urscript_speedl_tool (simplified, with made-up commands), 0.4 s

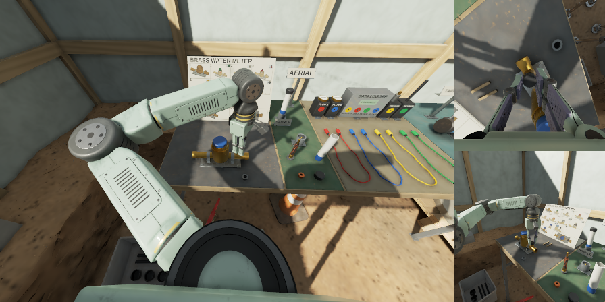R 53 438 391, 0 100 0, -52 0 -85, 23. Camera 520, 0 76 65, 100 0 0

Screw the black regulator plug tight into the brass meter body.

speedl(in_tool([0.001, 0.002, 0.001, 0.01, 0.01, 2.08]), a=5)
rq_move(217)
